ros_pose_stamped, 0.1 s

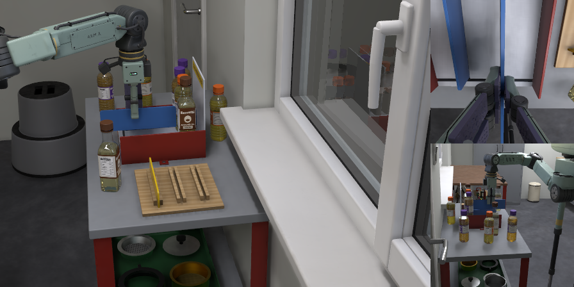R 561 -239 121, -1 0 -100, -25 -97 0, 3. Base. Camera 61 -1822 816, 38 82 -43, 91 -42 0
pose: {position: {x: 0.5610, y: -0.2394, z: 0.1205}, orientation: {x: 0.992, y: -0.125, z: -0.004, w: 0.000}}
gripper: {position: 0.0030}
base: {forward: 0.0000, left: 0.0000, turn_left: 0.000}

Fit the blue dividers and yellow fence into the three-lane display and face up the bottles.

pose: {position: {x: 0.6037, y: -0.2490, z: 0.0977}, orientation: {x: 0.992, y: -0.127, z: 0.000, w: 0.000}}
gripper: {position: 0.0005}
base: {forward: -0.0001, left: 0.0000, turn_left: 0.000}
